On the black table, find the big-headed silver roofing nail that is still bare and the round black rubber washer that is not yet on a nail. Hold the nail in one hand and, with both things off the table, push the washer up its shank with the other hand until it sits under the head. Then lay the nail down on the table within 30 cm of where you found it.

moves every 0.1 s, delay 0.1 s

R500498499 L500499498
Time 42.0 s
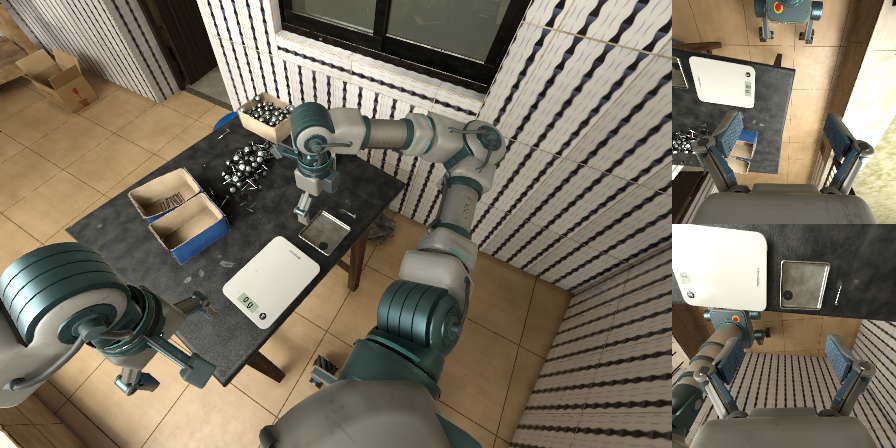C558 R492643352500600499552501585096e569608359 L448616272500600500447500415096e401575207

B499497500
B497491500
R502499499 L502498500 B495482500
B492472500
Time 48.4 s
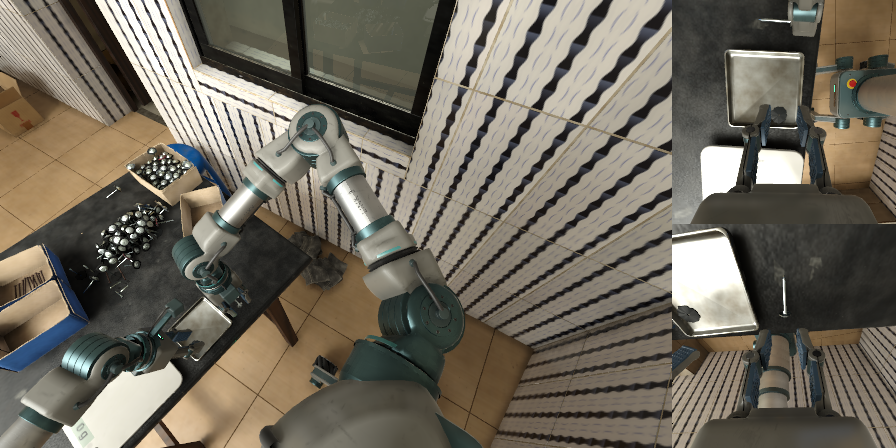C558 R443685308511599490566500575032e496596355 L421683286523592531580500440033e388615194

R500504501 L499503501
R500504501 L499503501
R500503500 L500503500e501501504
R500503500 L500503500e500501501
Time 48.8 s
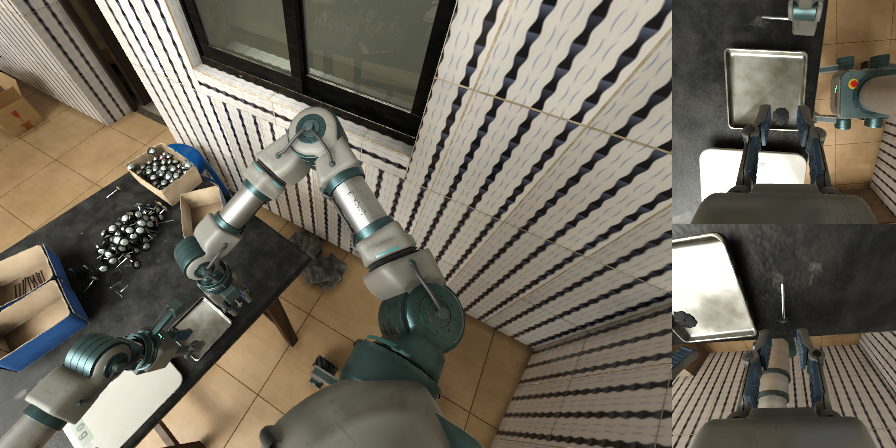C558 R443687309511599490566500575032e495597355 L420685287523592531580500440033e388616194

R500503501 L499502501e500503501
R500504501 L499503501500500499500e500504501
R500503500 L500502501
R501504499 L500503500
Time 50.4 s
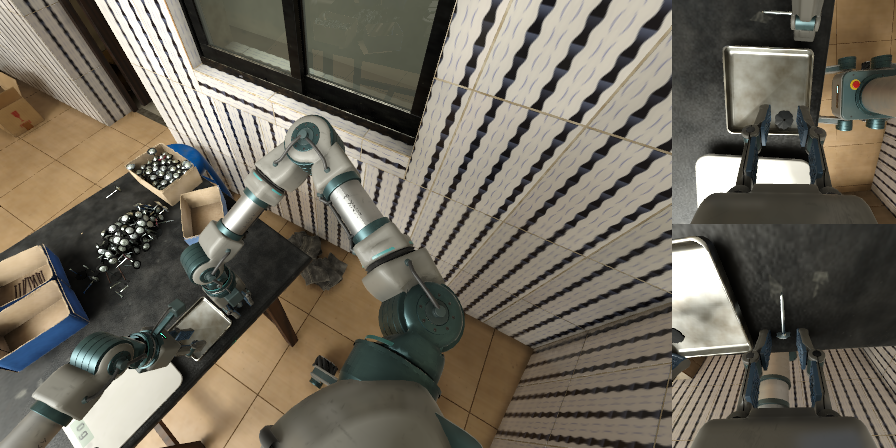C558 R443694310511599490566500575032e494602356 L419689288524592531580499440033e388617196

hold
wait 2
L501500499
L501502499
L500503499
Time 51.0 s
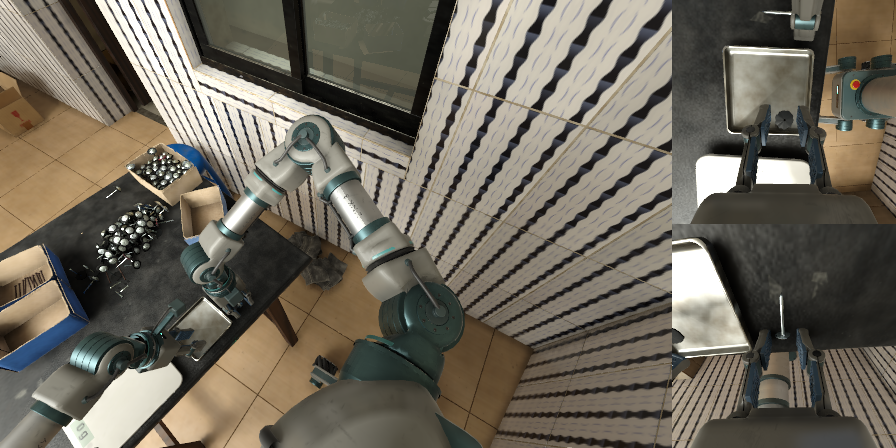C558 R443694310511599490566500575032e494602356 L419689288524592531580499440033e388618195

L500503499
L501503499
L501503499
L501502499
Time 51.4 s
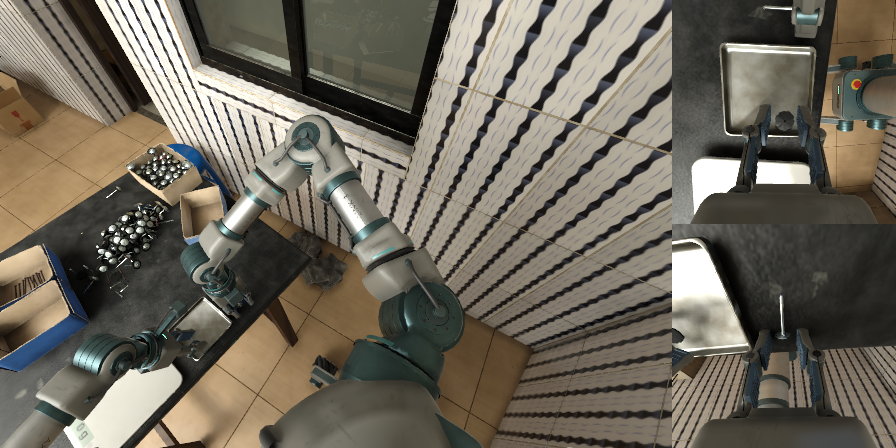C558 R443694310511599490566500575032e494602356 L419691288524592531580499440033e388619196

L501502499
L500503499
L500503499
L501499499
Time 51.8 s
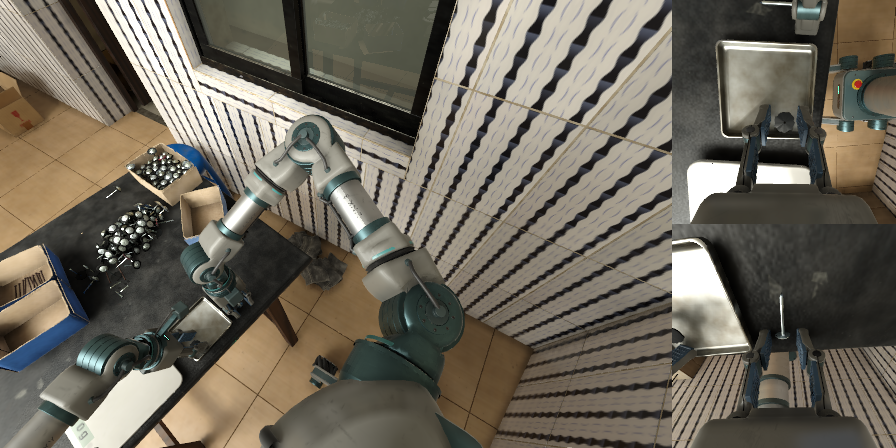C558 R443694310511599490566500575032e494602356 L419693288524592531580499440033e388620196

hold
hold
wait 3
R500498499
R500497500 L500500500
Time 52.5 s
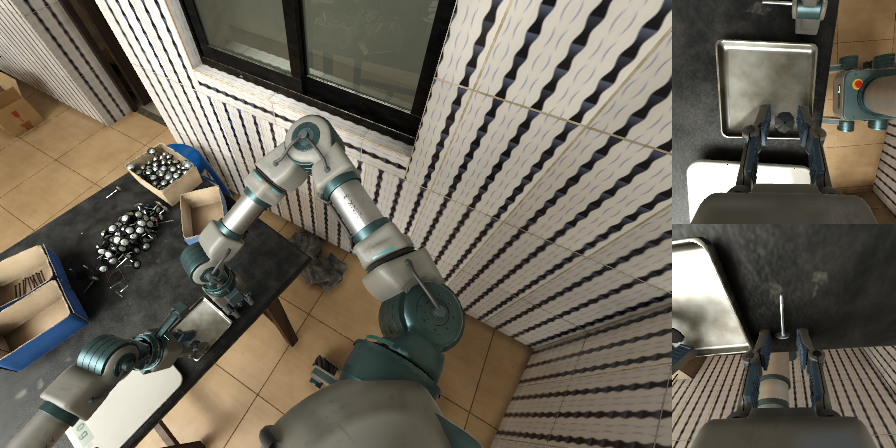C558 R443694310511599490566500575032e494602356 L419693288524592531580500440033e388620196

R500497500500499500500
hold
R500499499
R500499499500500500482 L501500499501500500491
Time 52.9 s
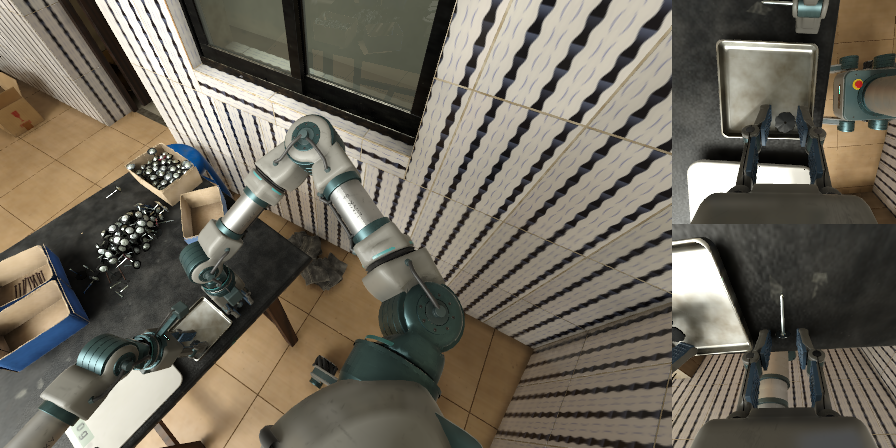C558 R442694310511599490565500576032e494602356 L419693288524592531580500440032e388620196

hold
hold
hold
hold
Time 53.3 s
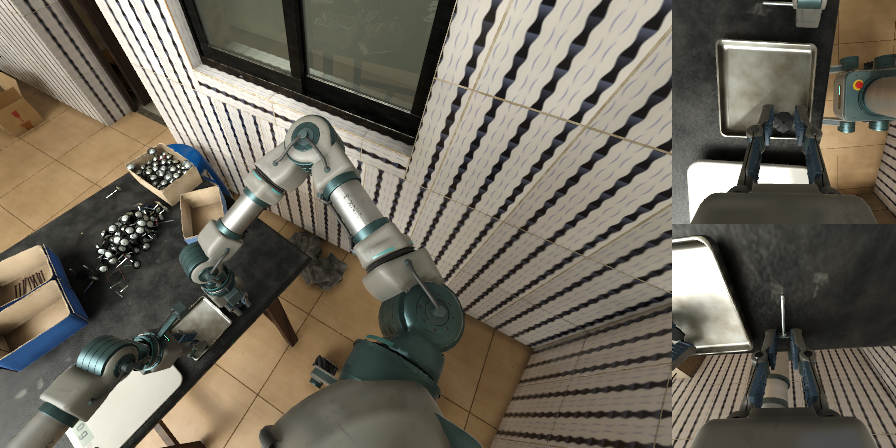C558 R442694310511599490565500576016e493602356 L419693288524592532580500440026e388620196

L501500499500500501497
R501497499
R501491499 L501498500
R501486501 L501496501
R506484508 L500491502
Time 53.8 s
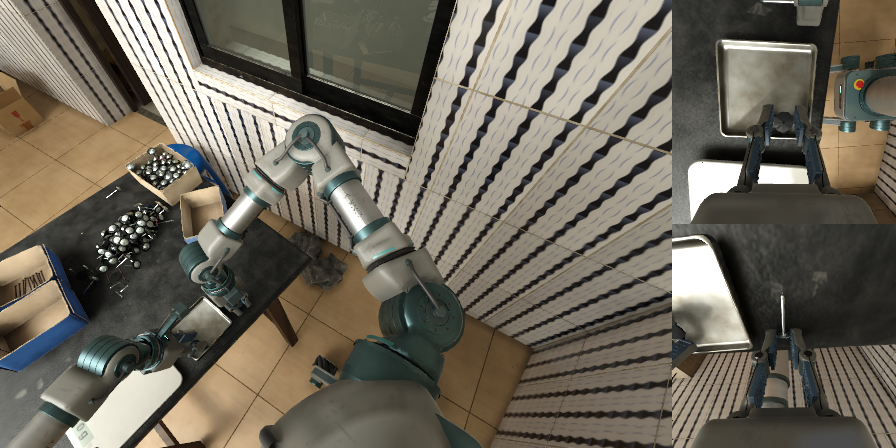C558 R442693310511599490565500576016e494601356 L419692288523592531580501440025e388620196

R512484516 L500489501
R514484520 L500492501
R513486519
R508491511500500500500
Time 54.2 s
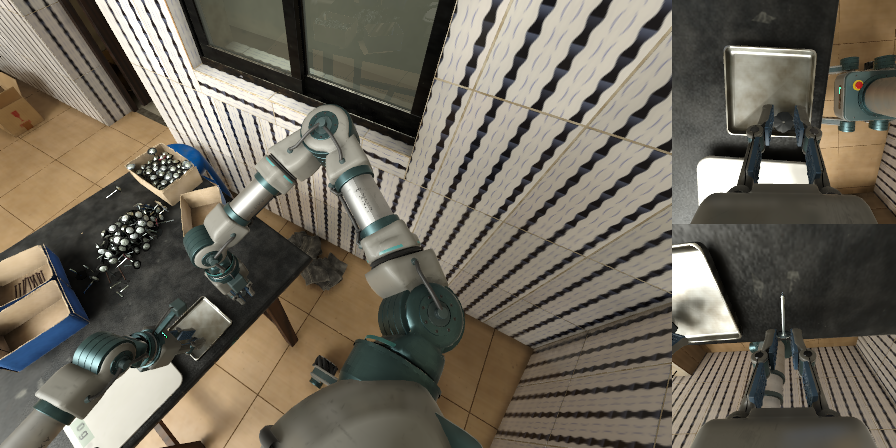C558 R446687315511599490565500576016e502598359 L419690289523592532580501440025e388618196

hold
hold
hold
hold
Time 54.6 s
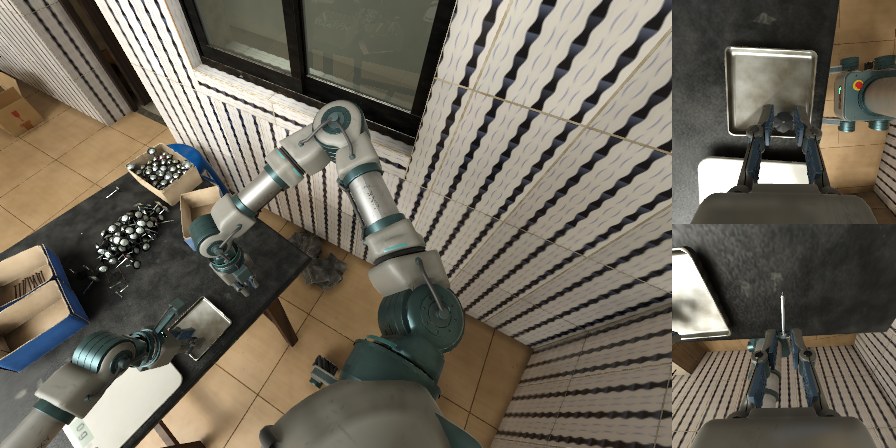C558 R448684319511599490565501576016e506598360 L419689289523592532580501440025e388618196

hold
L501498498
R500498498
L500499498
hold
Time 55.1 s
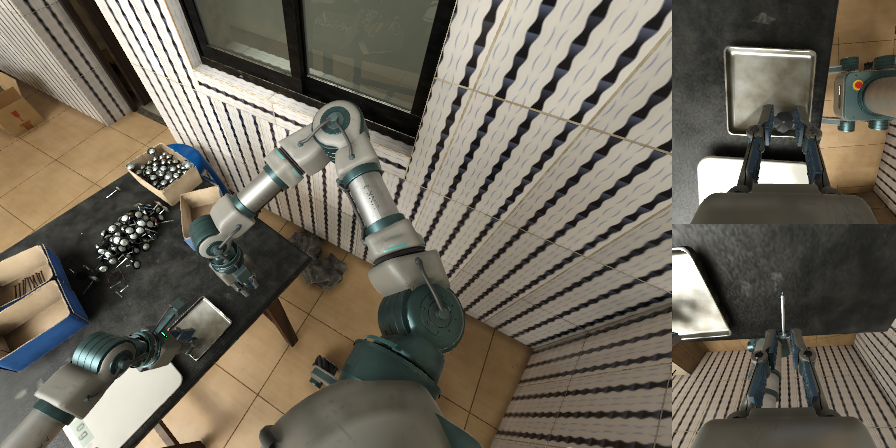C558 R448684319511599490565500576016e506598360 L419689289523592532580501440025e388618196

hold
hold
L498499495499499499500
L496500492
L497501494
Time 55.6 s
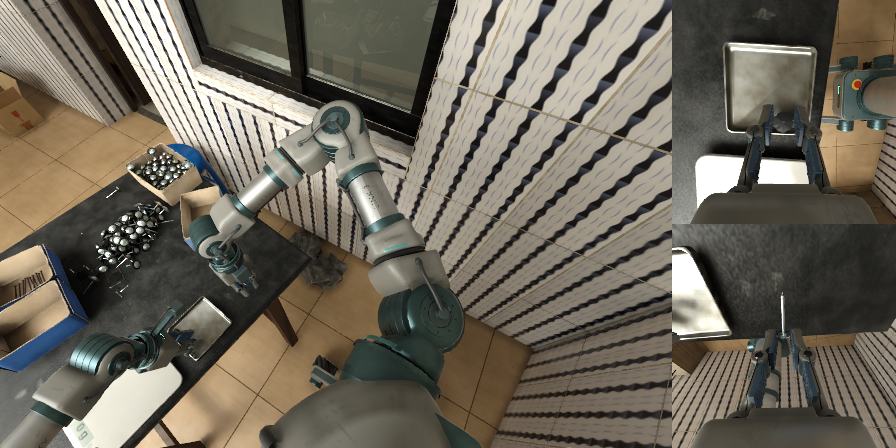C558 R448684319511599490565500576016e506598360 L418690287523592531580499441025e388618195

L499503498
L500503499
L501501499500500500512
hold
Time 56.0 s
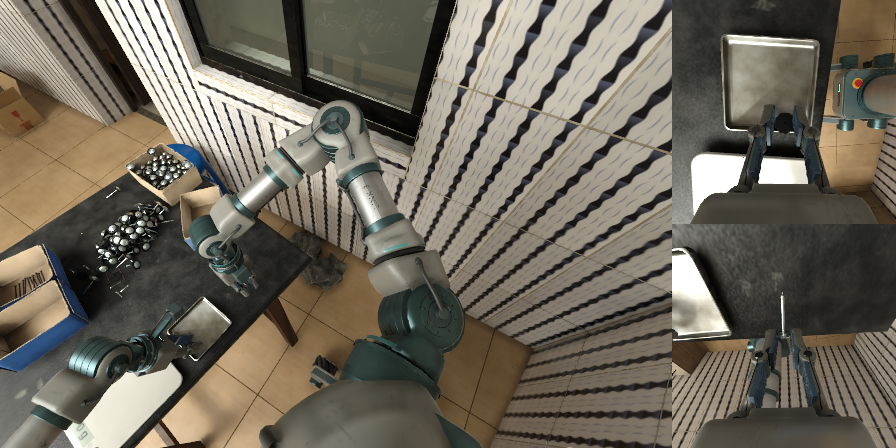C558 R448684319511599490565500576016e506597360 L417691287524592531580499440023e388619194

hold
hold
L501499499499500501500
L500500499491500507500
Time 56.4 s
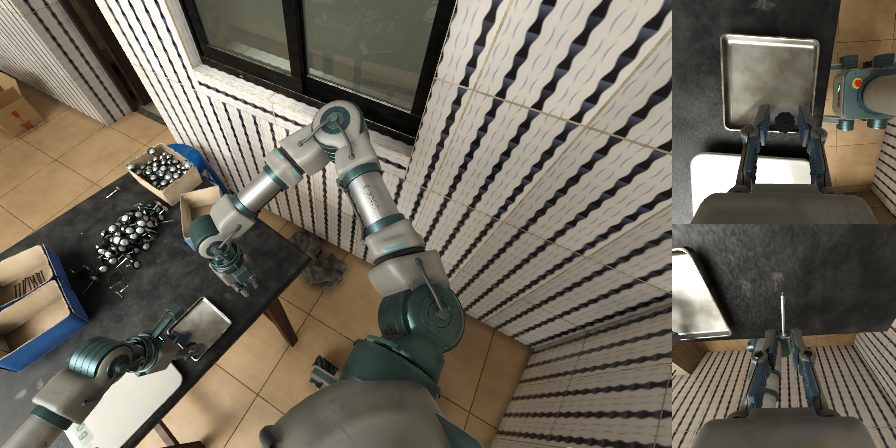C558 R448684319511599490565500576016e506598360 L417691287524592531580499441035e388619194

L500501499483500513500
L500501499480500515500
L500501499481500515500
L500500499488500510500
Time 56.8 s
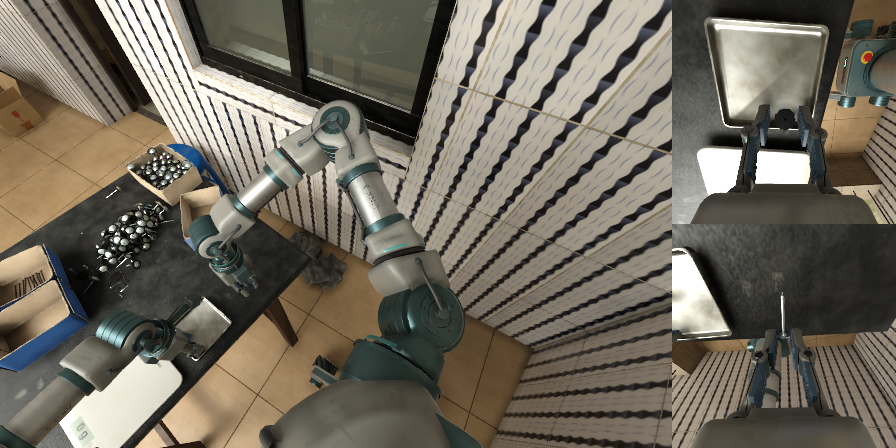C558 R448684319511599490565500576016e506597360 L417692287509599511580499440035e391613207

L500500499495500504488
L500500498499500501500
L500499498
hold
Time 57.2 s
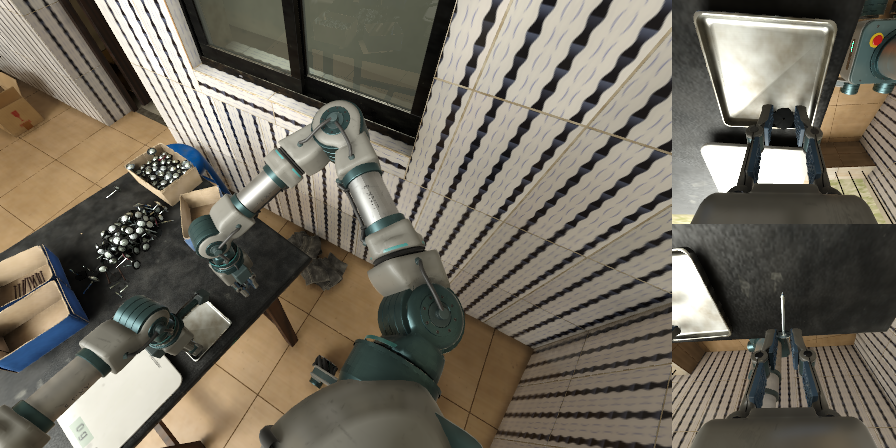C558 R448684319511599490565500576016e505597360 L417693286500600499580500441026e393611214

hold
L501496499500500500495
L501491500
L501485500
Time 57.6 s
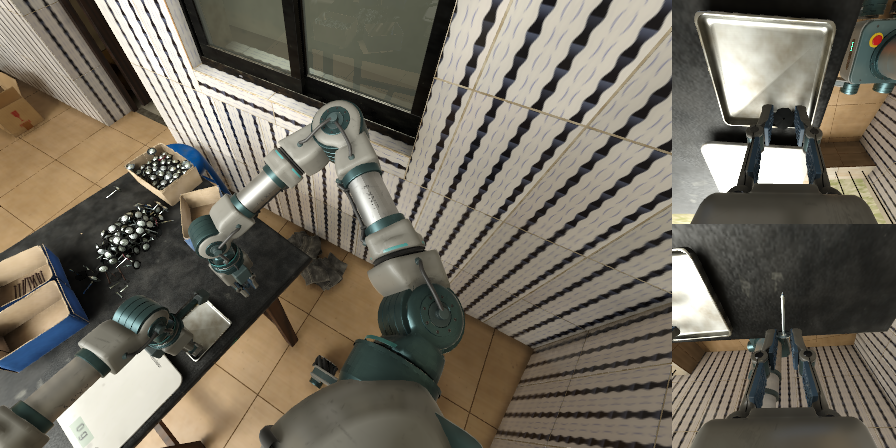C558 R448684319511599490565500576016e505597360 L417692286500600499580500441026e394611214

L502481500e501489500
L501486499
hold
hold
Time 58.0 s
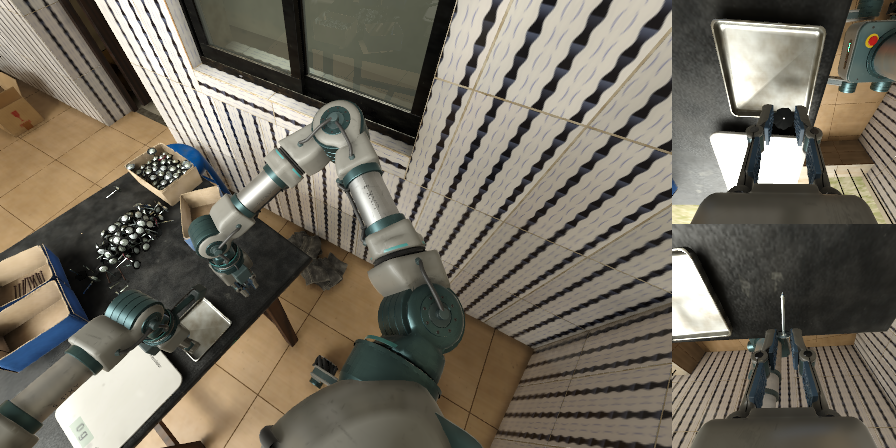C558 R448684319511599490565500576016e505597360 L417686287500600500580500441026e394607214

hold
R497490497506498507500e501490498 L499483500502498494500
R492481495512495515500e503480496 L498466503504495488500
R485477489516493521500e497478492 L493454506507492481500
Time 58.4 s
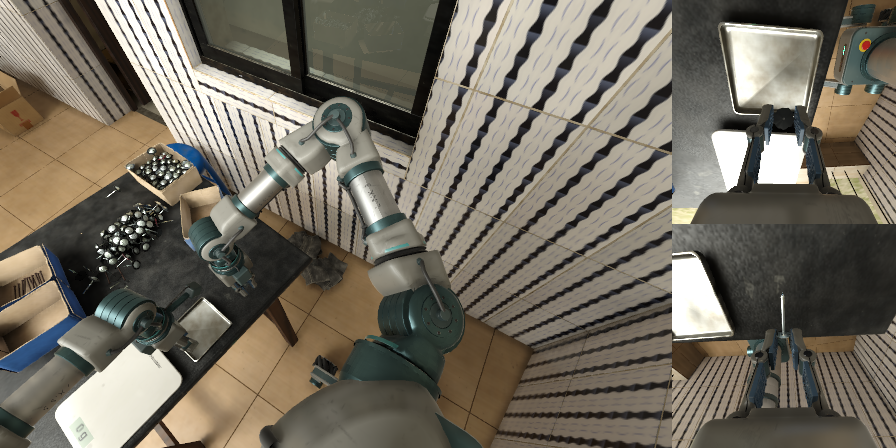C558 R447681318504600496564500577016e506596359 L417682287506600501582496442026e393606212

R479477484519492524500 L489449510509490474500
R474480481520491526500 L485447514509488471500
R471483480520491526500 L482448516509488472500
R471485479519491526500 L482452517509489473500
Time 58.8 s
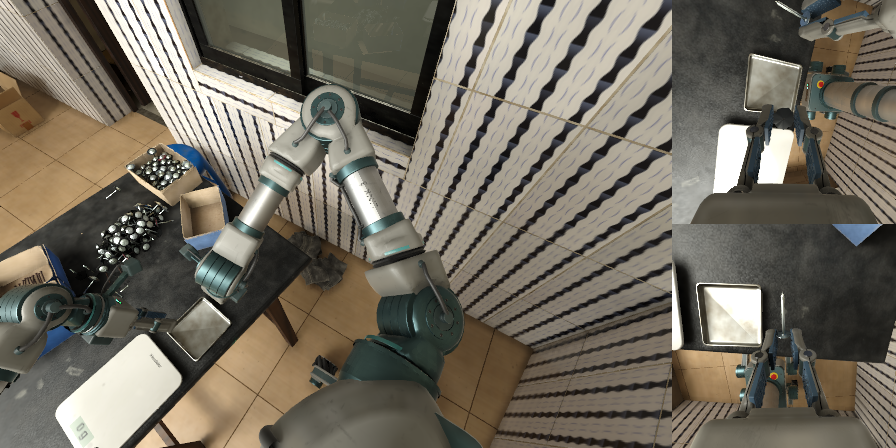C558 R437673312467592522553499585016e502587355 L411660293541590517584471454026e390608204

R472486479519491526500 L484457517508490476500
R474487480518492525500 L489471514505494486500
R476489481516493523500 L495485510502498495500
R482492485513494518500e469510478 L499493506
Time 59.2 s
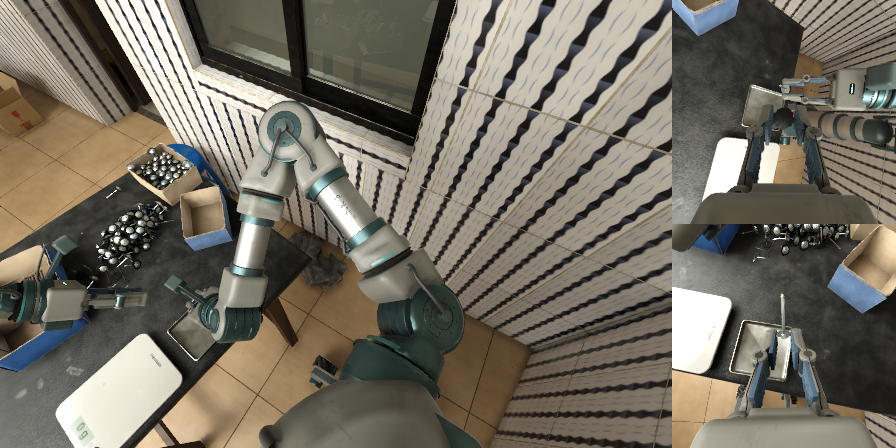C558 R426668305436568537544493589016e486587346 L405646300560574530578453459026e390611205

R488494490510496513500
R494496494505498507500
hold
hold
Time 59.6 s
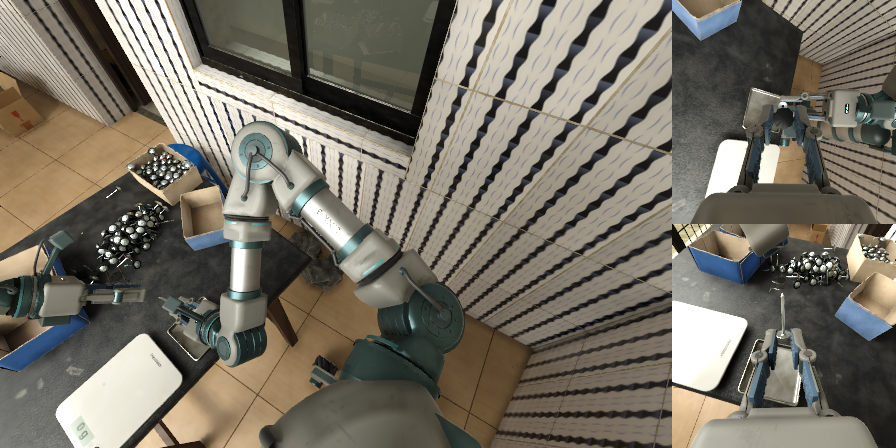C558 R420666300422548540540489591016e476590339 L405644301561573531578452459026e391611207

hold
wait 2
R502499500
hold
R501498500
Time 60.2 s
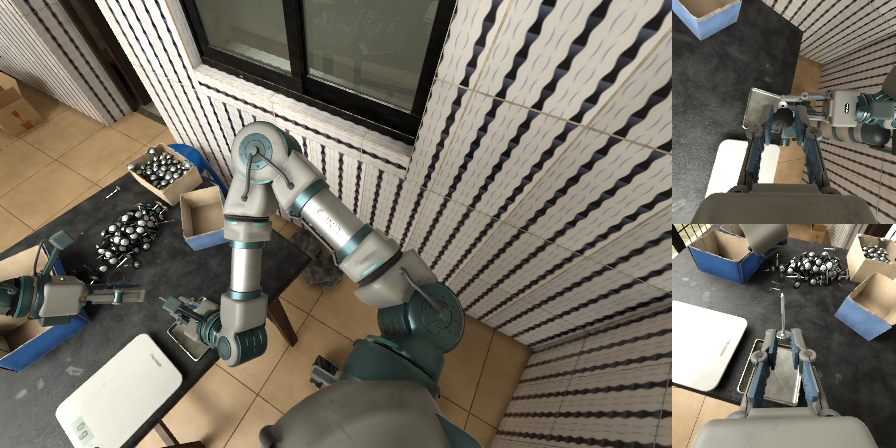C558 R420666300422548540540489591016e476590339 L405644301561573531578452459026e391611206

hold
hold
L506503505
L510507509
R501499500 L510509506
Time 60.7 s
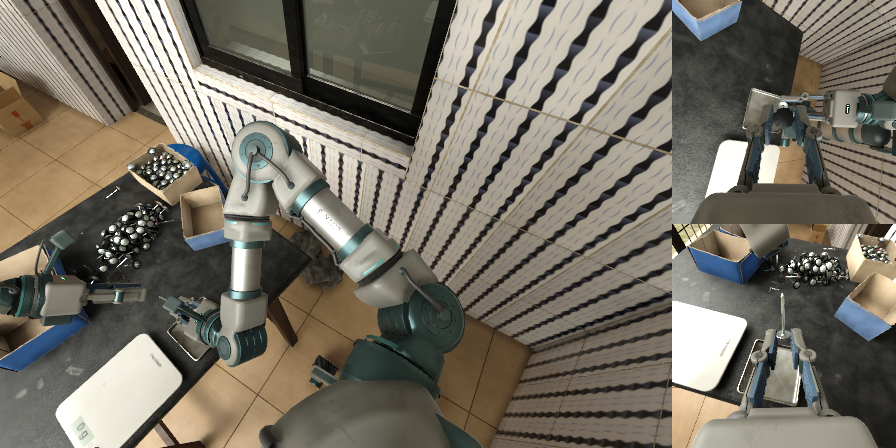C558 R420666300422548540540489591016e476590339 L406645302561573531578452459026e391611207

L508508501
L505506498
L503503498
hold
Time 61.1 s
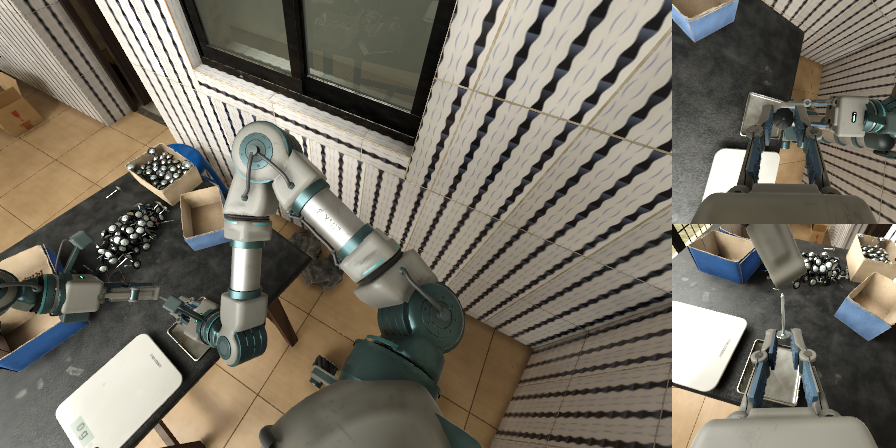C558 R420666300422548540540489591016e476590339 L409649304561573531578452460026e391613208

hold
hold
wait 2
L502500499
L502502498
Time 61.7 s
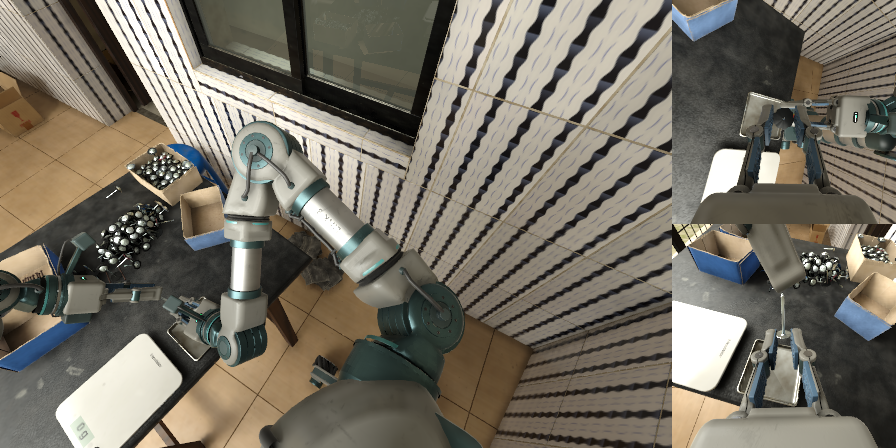C558 R420666300422548540540489591016e476590339 L409649304561573531578452459026e391613208

L503503498
L503503499
L503503499
L503503499
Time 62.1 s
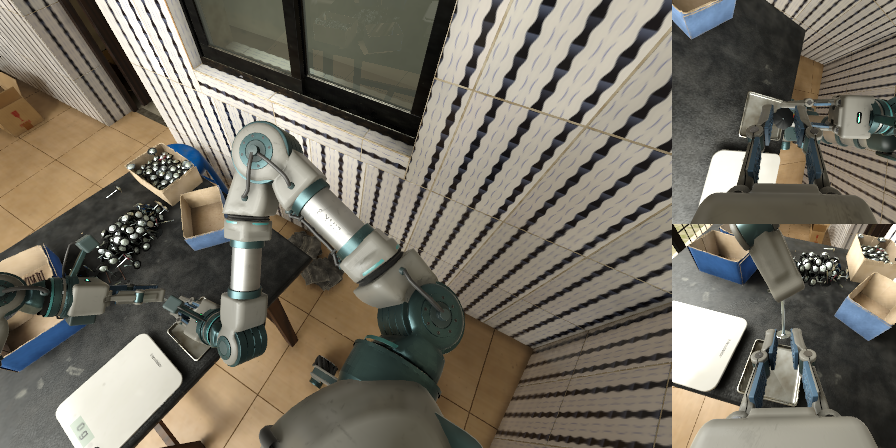C558 R420666300422548540540489591016e476590339 L410651303561573531578452460026e391614207

L504503498
L504503498
L503502499
L503502499
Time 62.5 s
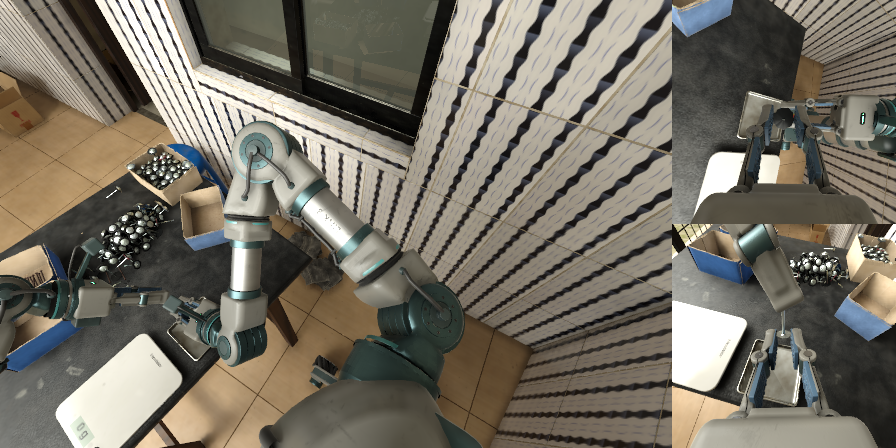C558 R420666300422548540540489591016e476590339 L411653303561573531578452459026e391615207

L503503499
L503503499
L504503498
L504503498
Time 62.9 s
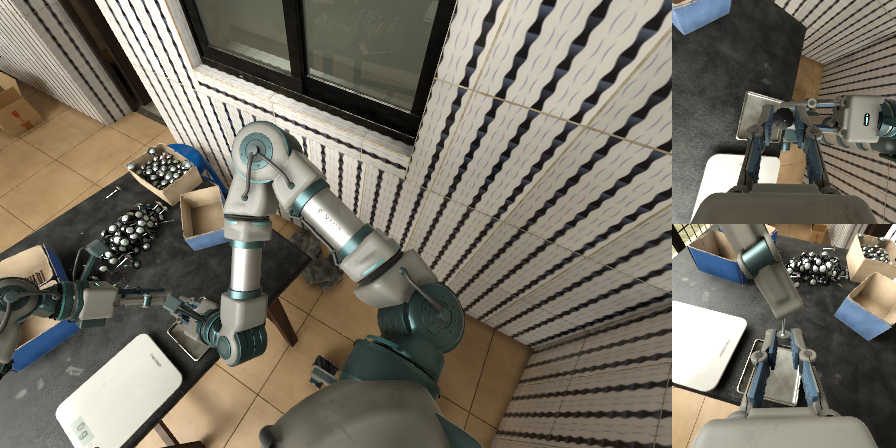C558 R420666300422548540540489591016e476590339 L412655303561573531578452459026e391616206

L503503499
L503503499
L503503499
L503502499
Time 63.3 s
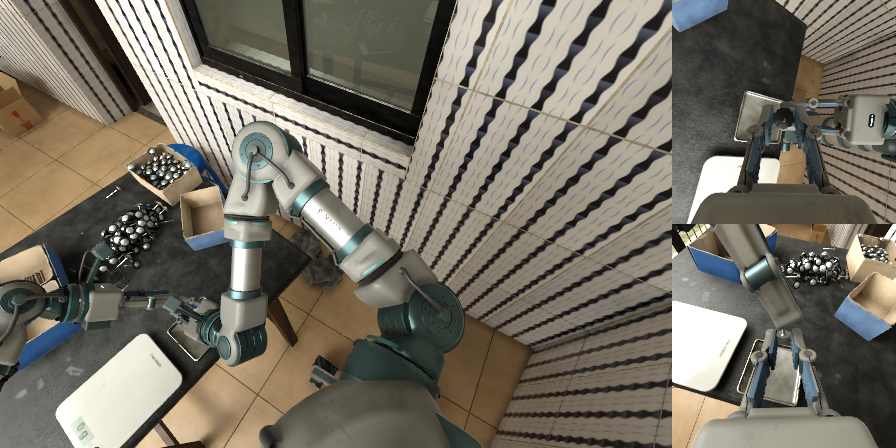C558 R420666300422548540540489591016e476590339 L413657302561573531578452459026e391617206

L503502499
L504503499
hold
hold
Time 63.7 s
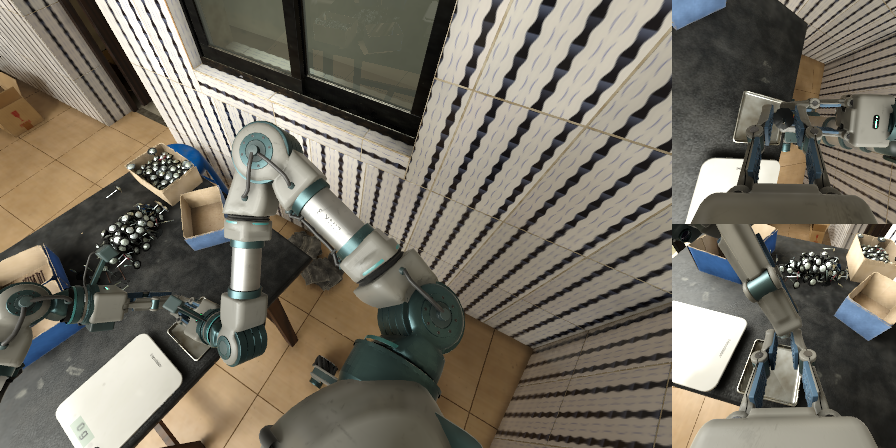C558 R420666300422548540540489591016e476590339 L414659302561573531578452459026e391618206

hold
L501499499500500500510
L501499499500500500509
hold
hold
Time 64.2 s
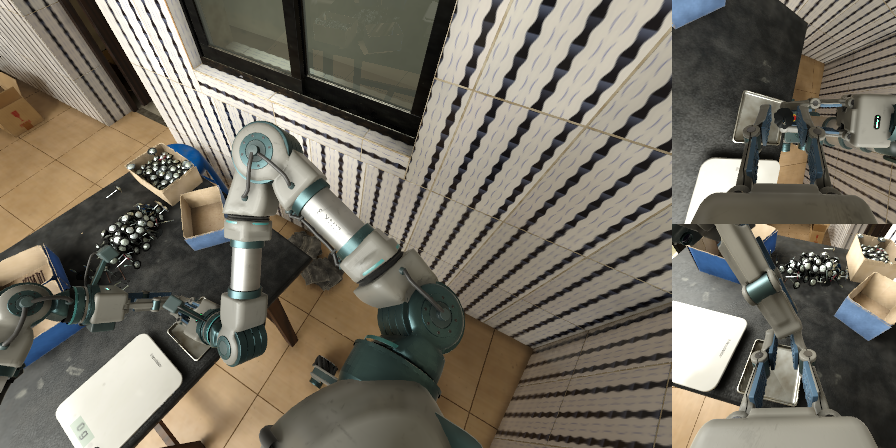C558 R420666300422548540540489591016e476590339 L414659302561573530578452459035e391618206

L501498499495503503500e504491514
L500498499484510508500
L501497500478514511500
L503499501477514512500
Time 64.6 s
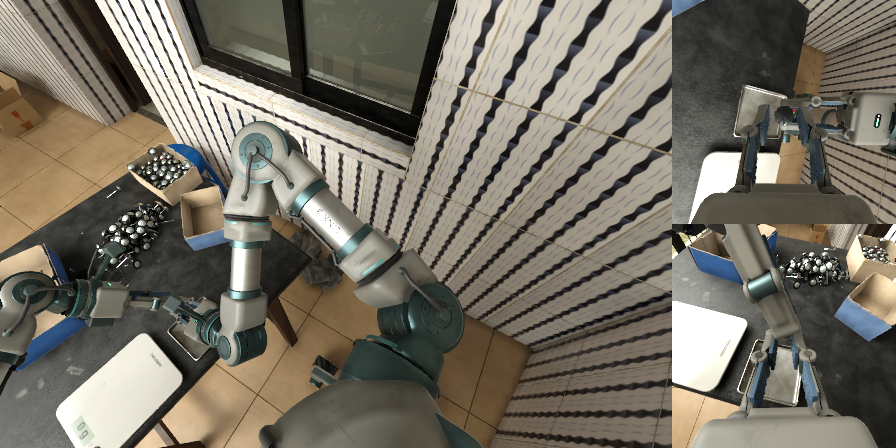C558 R420666301422548540540488591016e476591340 L414659302559579518577452459035e393614213

L503499500483510510500
L502498499492505505500
L501498498498502502465
hold
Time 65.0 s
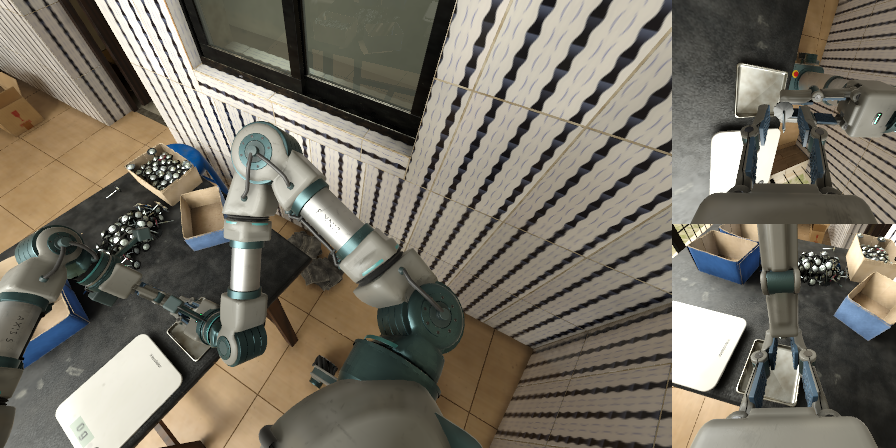C558 R420666300422548540540489591016e476591338 L414659302549587490578451460035e400609227

L500499498500500500500
hold
hold
hold
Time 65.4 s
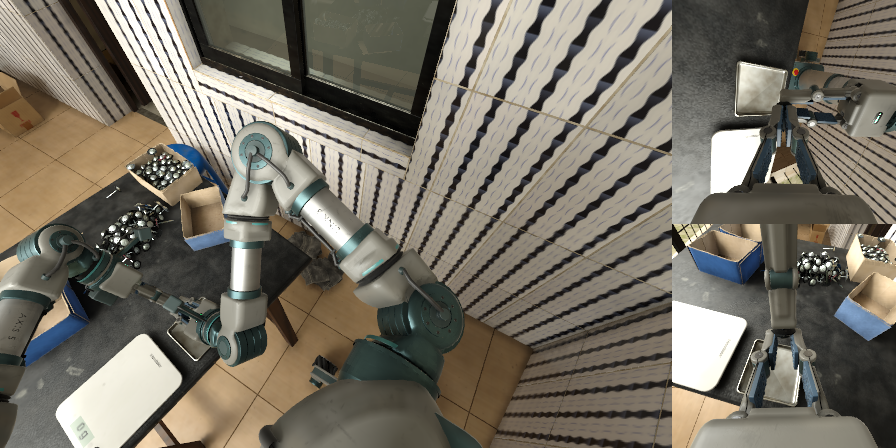C558 R420666300422548540540489591016e476591339 L414659302549587489578451460002e401609228

hold
hold
R501498499500500500508
hold
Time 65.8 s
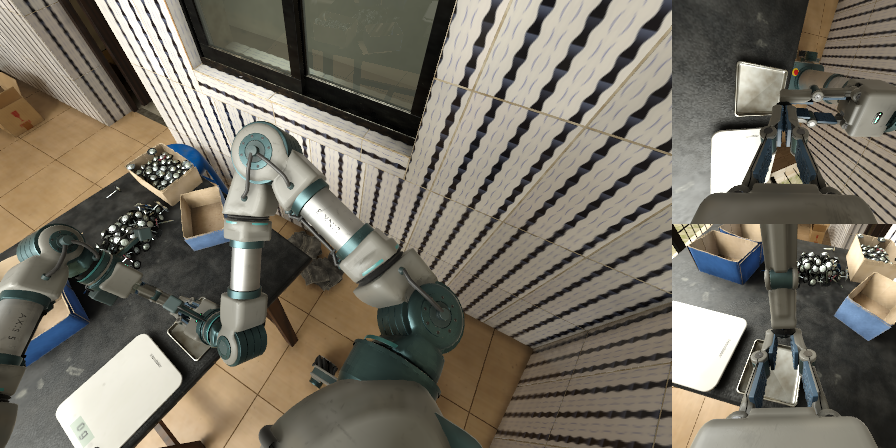C558 R420666300422548540540489591016e476591339 L414659302549587489577451460002e401609228

hold
L501498499
R501500499
R502502499
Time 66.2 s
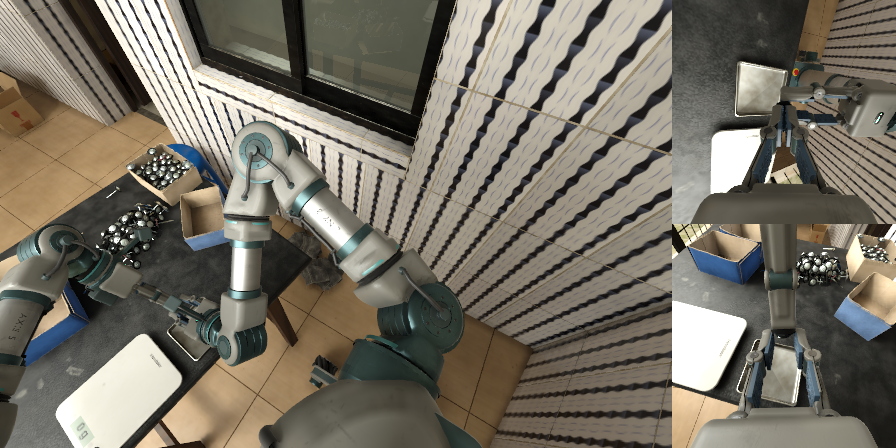C558 R420666300422548540540489591024e476590339 L414659302549587489578451460002e401609228

R502503499
R502504498
hold
R501500499
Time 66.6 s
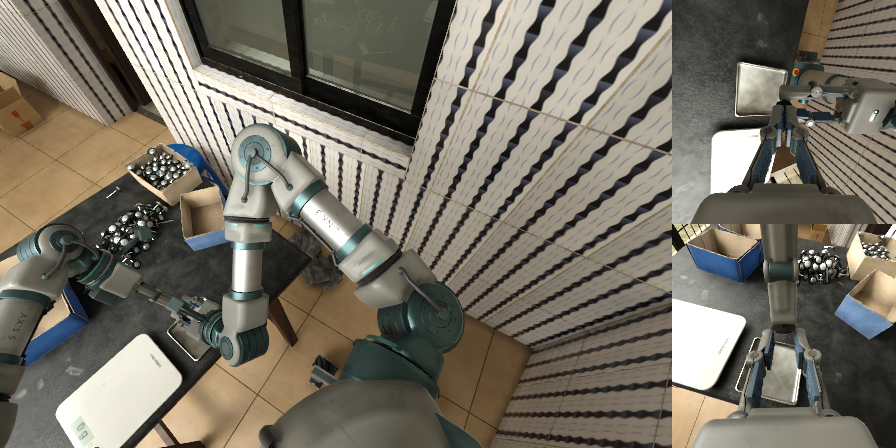C558 R420667300422548540540489591024e475592339 L414659302549587489578451460002e401609228

hold
R501499499501500500488
hold
R500499499500500500500
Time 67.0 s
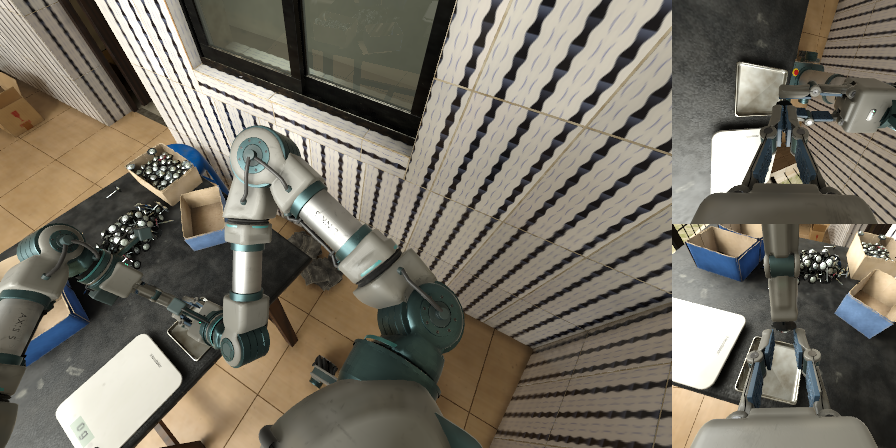C558 R420668300422548541540488591020e475592338 L414659302549587489578451460002e401609228

hold
L501499499500500500510
R501498499 L501499498500500500506
hold
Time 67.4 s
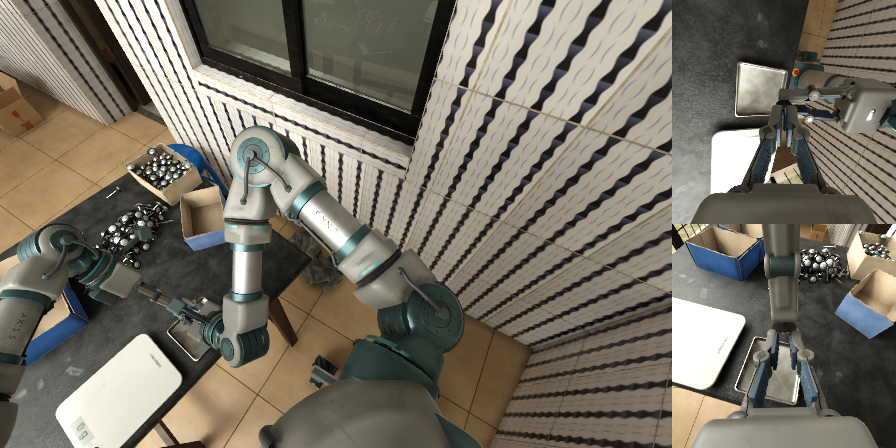C558 R420668300422548540540488591012e475592339 L414659302549587489578451460004e401609229

L500498499
L501499499
L503501498
L503503498
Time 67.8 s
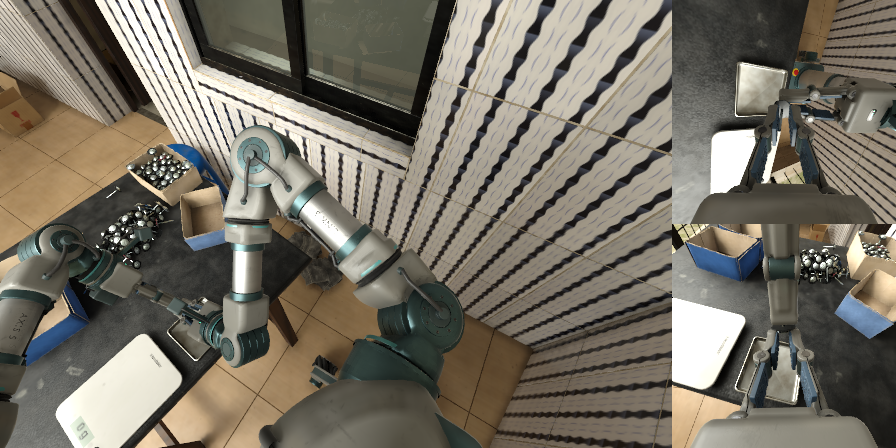C558 R420668300422548540540488591012e475592339 L414660302549587489578451460012e401609229

L503503498
L504503498
L503503498
L503503498
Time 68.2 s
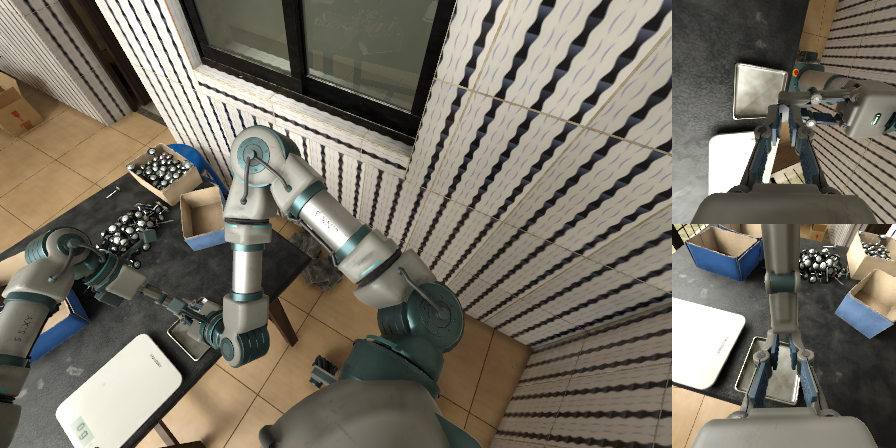C558 R420668300422548540540488591012e475592339 L415662302549587489577451460012e401610228

L503504498
L504505498
L505506497
L505507497
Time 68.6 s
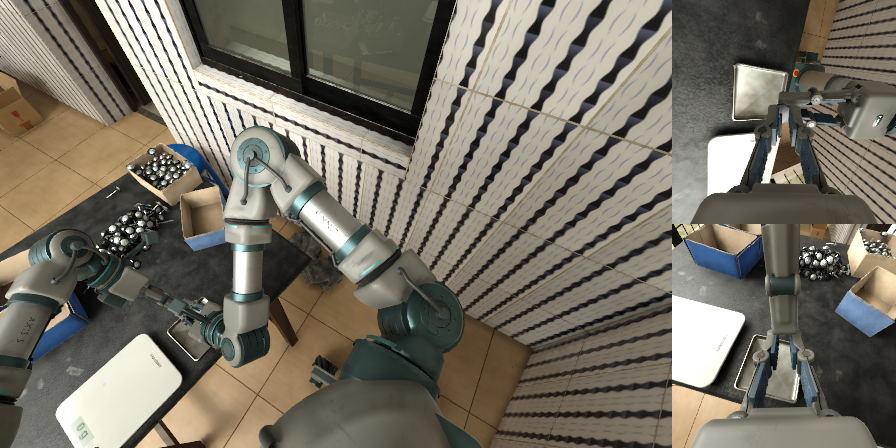C558 R421669300423549540540488591013e475593339 L416663302549587489578452460012e400610228

R498494500501500502497 L506508497500500500500
R498494500501500502508 L506509497
L507510497
R497492500 L507510497
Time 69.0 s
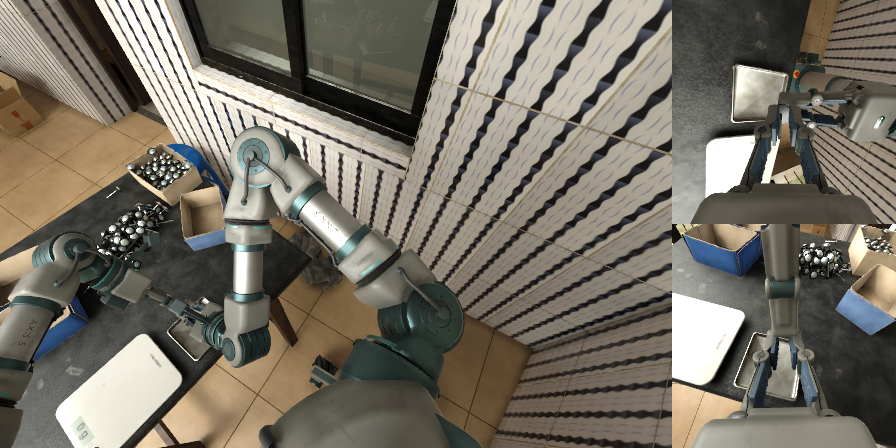C558 R421670300423550540540488591013e475593339 L417664302549587490578452460012e400611227

L507511497
R500498499500500500500 L500498499500500500500
hold
R501498499500500500490
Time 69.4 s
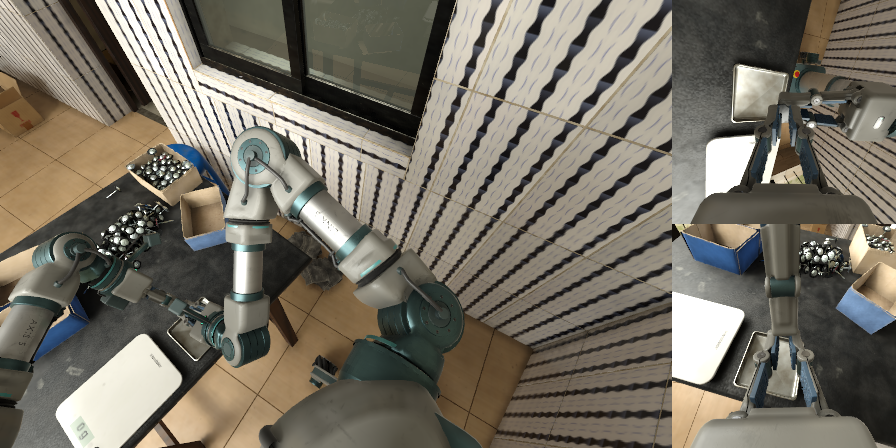C558 R421670300423551540540488591012e475593339 L416664302548587490578452460012e400611227

R501498499500500501510
hold
hold
R501499499501500500490 L501499498500500500488
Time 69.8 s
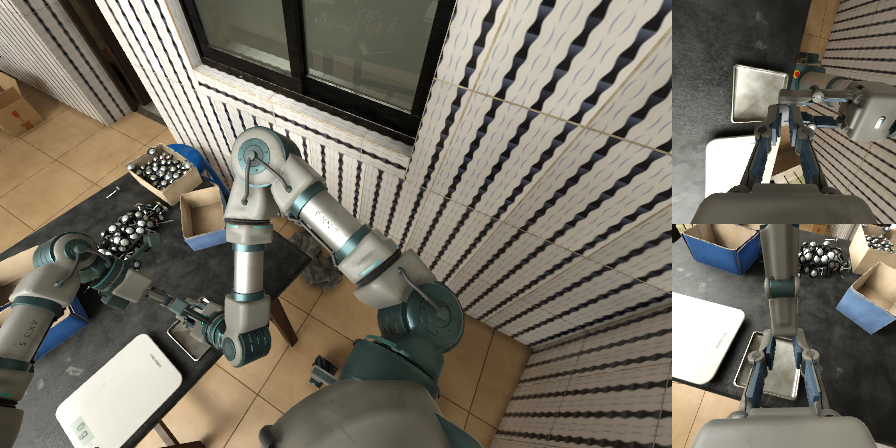C558 R422670300423550540540488591021e475593339 L417664302549587490578452460012e400611227

hold
hold
R500498499
L501499499
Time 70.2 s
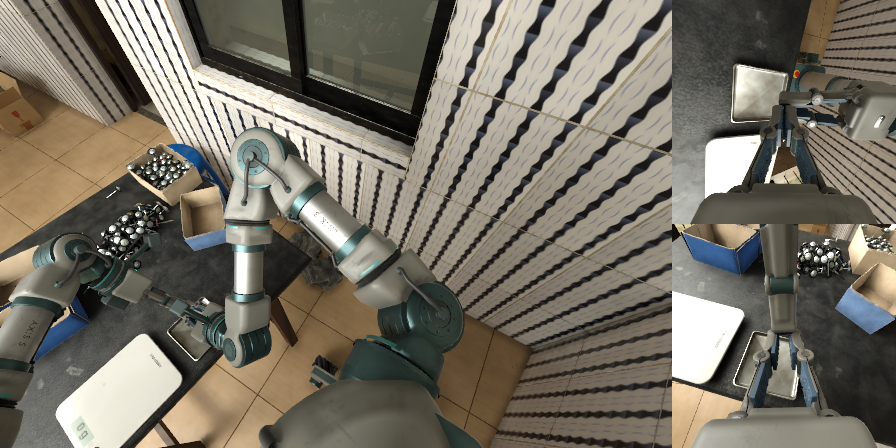C558 R422670300423550540540488591012e475593339 L417664302549587490578452460002e400611227

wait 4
R500498498
R500497498
hold
L501499499500500500500
hold
R500498498500500500527
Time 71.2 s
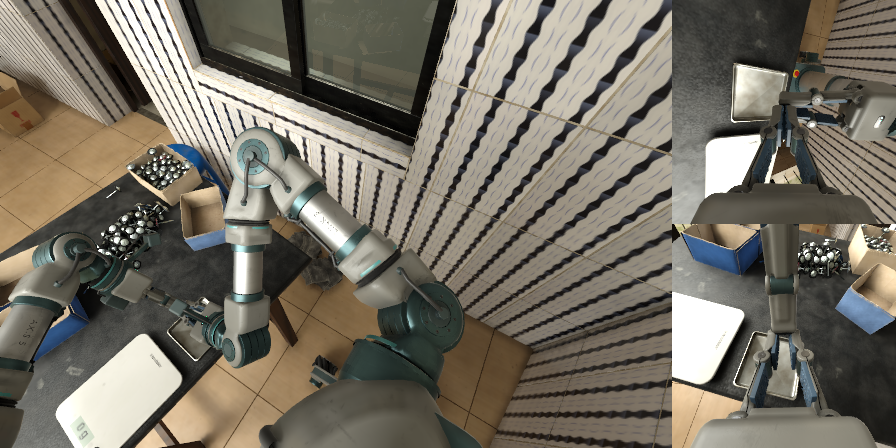C558 R422670300423550540540488591012e475593339 L416664301549587490578452460002e400611227

hold
hold
hold
hold
